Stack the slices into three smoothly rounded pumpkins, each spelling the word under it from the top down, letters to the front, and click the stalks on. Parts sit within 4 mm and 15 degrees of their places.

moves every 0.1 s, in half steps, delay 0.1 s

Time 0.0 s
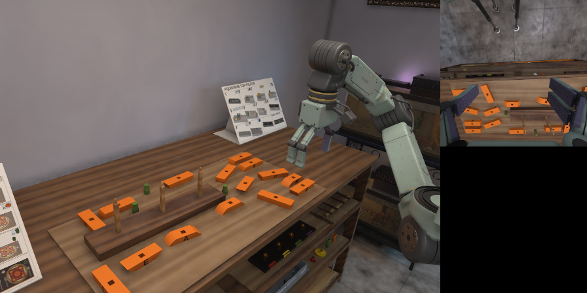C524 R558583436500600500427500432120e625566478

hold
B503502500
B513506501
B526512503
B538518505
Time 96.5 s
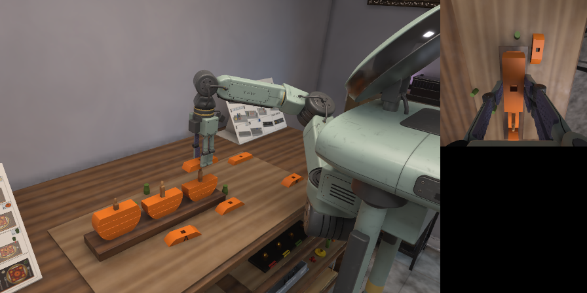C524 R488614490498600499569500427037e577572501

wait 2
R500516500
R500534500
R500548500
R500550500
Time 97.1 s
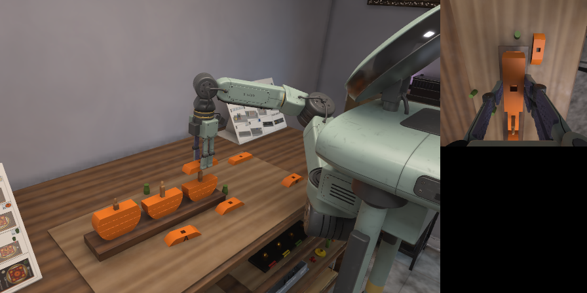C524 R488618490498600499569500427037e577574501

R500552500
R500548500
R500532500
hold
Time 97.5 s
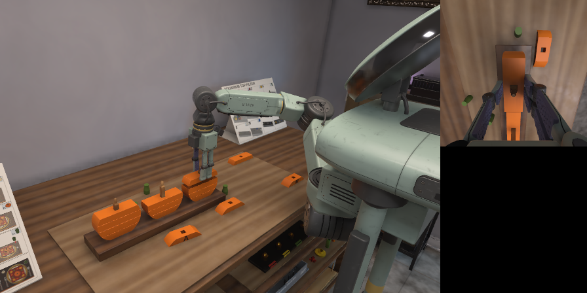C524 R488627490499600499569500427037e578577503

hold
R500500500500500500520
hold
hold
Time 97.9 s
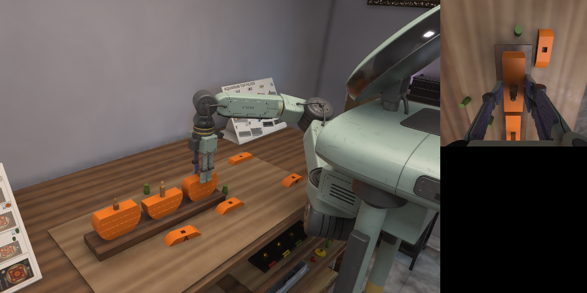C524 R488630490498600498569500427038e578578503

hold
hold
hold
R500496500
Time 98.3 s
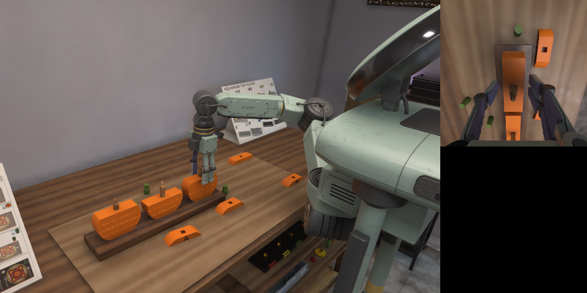C524 R488630490498600498569500427057e578578503

R499470501
R501444507500494500500
R518452541500456500500e511512506
R538482585500414500500e525552523
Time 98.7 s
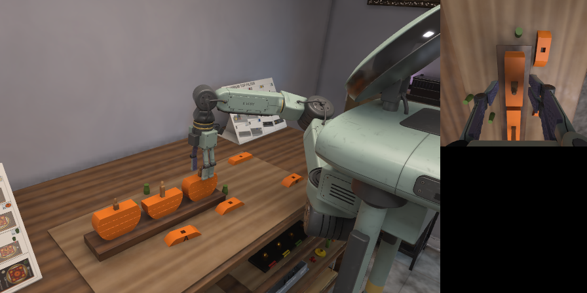C524 R488624491498600499570500428057e578576502

R549510611501390499500
R552518614501384499500
R549520608501386499500
R549522611503386500500
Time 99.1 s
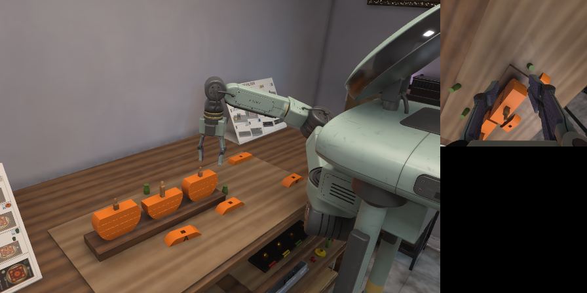C524 R497623510500600498599500489057e584587507

R551526613503386500500
R549526608503390500500
R545528604501394499500e517516500
R544528603503394500500e513504499
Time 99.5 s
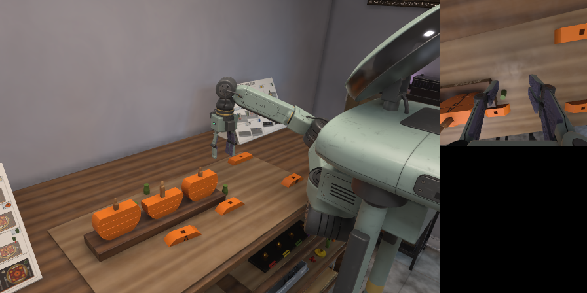C524 R506627530500600499583501555057e588597509

R546528605501394501500e508508500
R548530604501394501500
R545532604503394500500
R546534605503392500500
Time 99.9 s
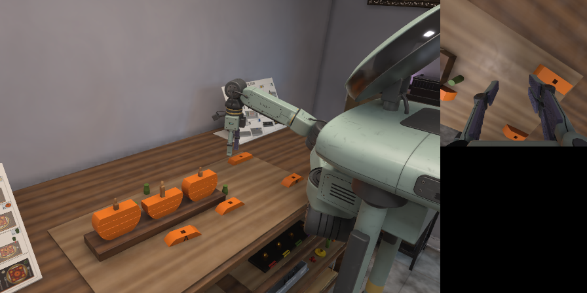C524 R516633553500600499516501599057e590599509

R544536600501396501500
R538540588501410501500e479506504
R530542571503428500500e479496504
R518528544503456500500
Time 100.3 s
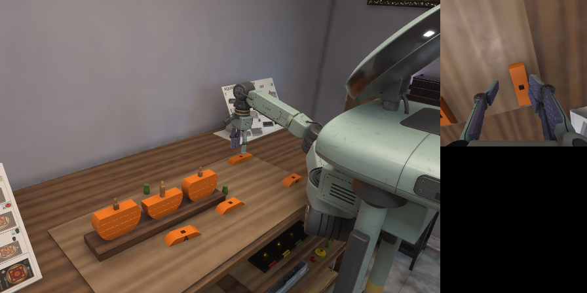C524 R526640573500600498447501585057e586602510

R507512518503480500500
hold
hold
R500520500
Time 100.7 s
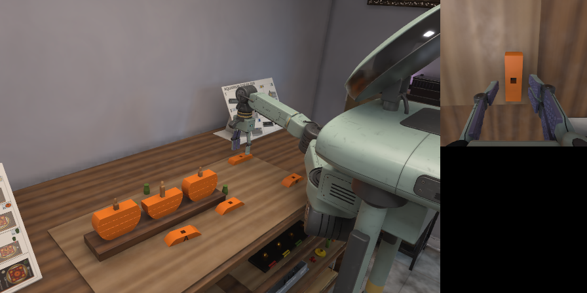C524 R528644578500600499431500572057e584601510

R500540500
R500550500
R500542500
R499526499
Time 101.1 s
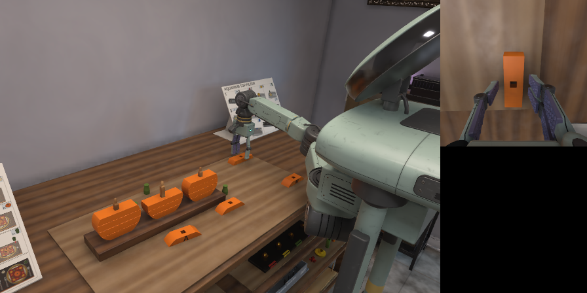C524 R528650578500600500431500573057e586604511

hold
R500500500
hold
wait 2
R500500500500500500470
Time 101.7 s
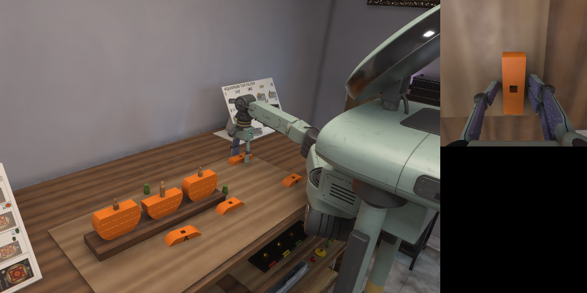C524 R528654578500600500431500573057e586606511

hold
hold
hold
hold
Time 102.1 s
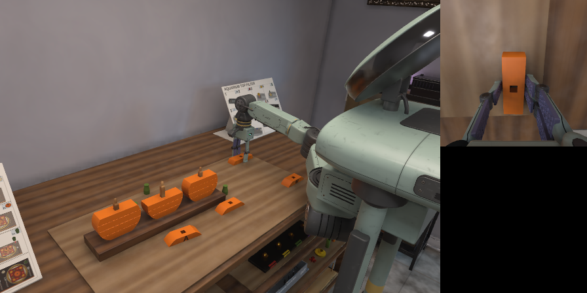C524 R528654578500600500431500573044e586606511

hold
hold
hold
R499482499
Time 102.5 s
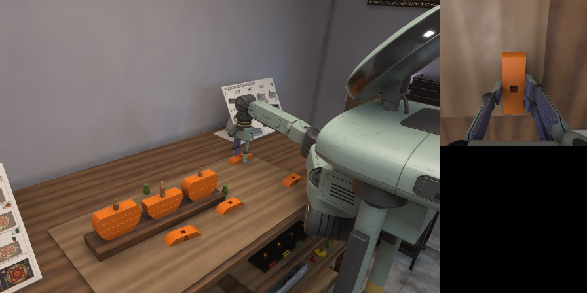C524 R528654578500600500431500573037e586606511

R499450499
R486422477
R466414441e509452489
R446424410e516444485
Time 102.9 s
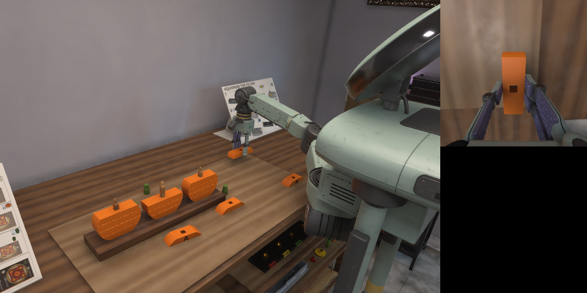C524 R526643575500600500431500573037e586602510

R438436393e512448486
R434448383
R434456383
R430462382
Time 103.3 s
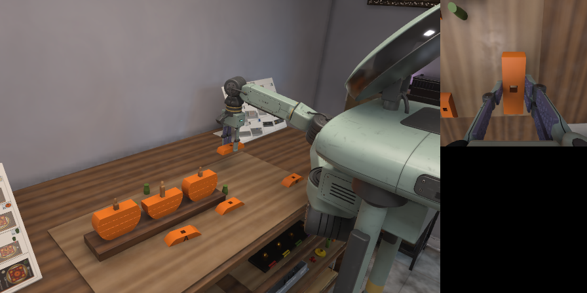C524 R515631556500600501431499573037e588592507

R428464380
R430468379
R430470379
R428474380
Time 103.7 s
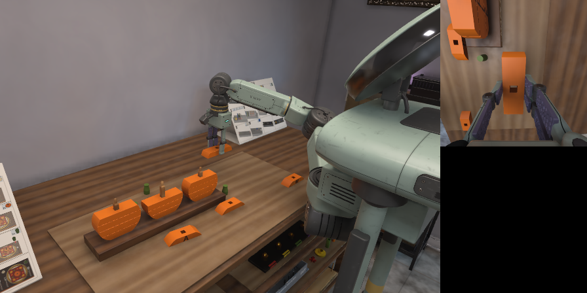C524 R501624532500600501431500573037e584586506

R427474379
R427476376
R427478376e428486492
R430482379
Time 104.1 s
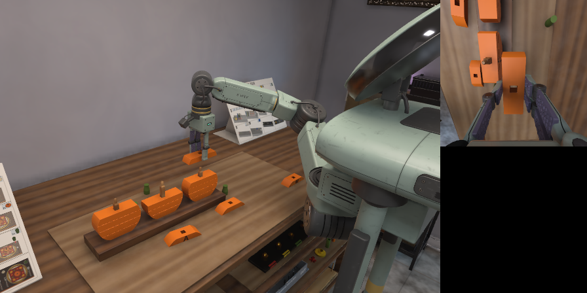C524 R484618504500600500431500573037e573580505

R430484382
R428486377
R431490380
R438498393
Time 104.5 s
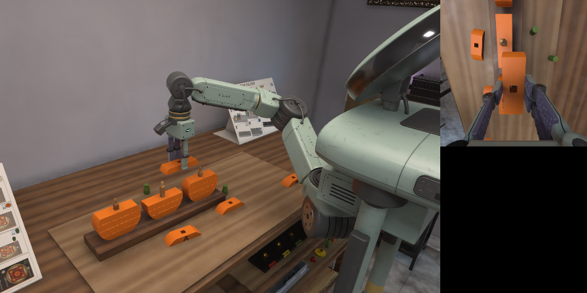C524 R469615479500600500431500573037e556576501

R449508416
R468510447
R486506477
hold
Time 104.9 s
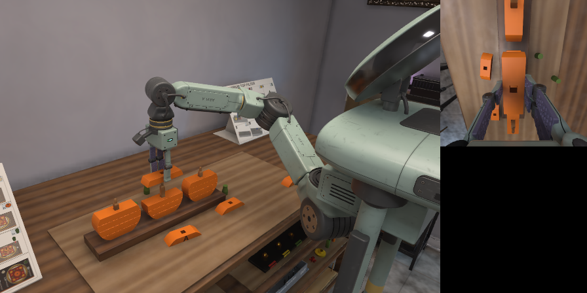C524 R460616464500600500431500573037e543574496

hold
hold
hold
R501518501
R501534501
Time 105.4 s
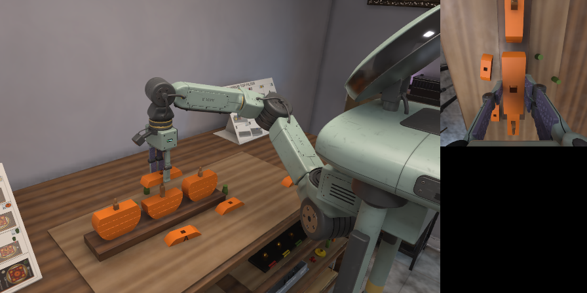C524 R460616464500600500431500573037e542574496

R500548500
R500550500
R500552500
R500548500
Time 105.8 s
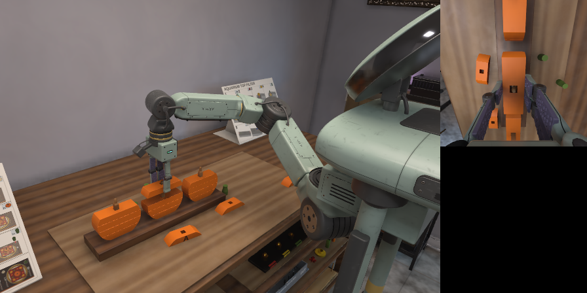C524 R460626464500600500431500573037e543578498

R500530500
R500512500
hold
hold
R500500500500500500520
